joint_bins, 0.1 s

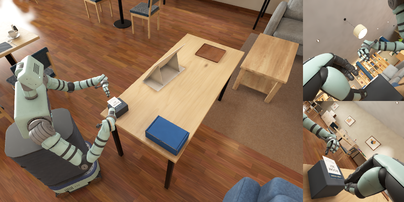R joints 35 32 8 117 109 -98 3, 494 -163 164, 20 42 -88, 38 80 47, 0, tips 12 33 104, 18 40 105, 4 41 105. L joints 37 26 -8 81 149 -88 -55, 513 89 92, 1 -86 -51, -1 51 -86, 30, tips 13 -18 104, 18 -61 105, 3 -60 105. Torso joints 176. Base. Camera 415 -977 1195, 27 60 -76, 91 -42 -1

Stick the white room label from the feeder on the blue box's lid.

128 128 128 128 128 128 128 0 128 128 128 128 128 128 128 128 128 129 123 128 122 128 127 123 93 128 128 128 128 128 128 128 128 128 128 128 128 128
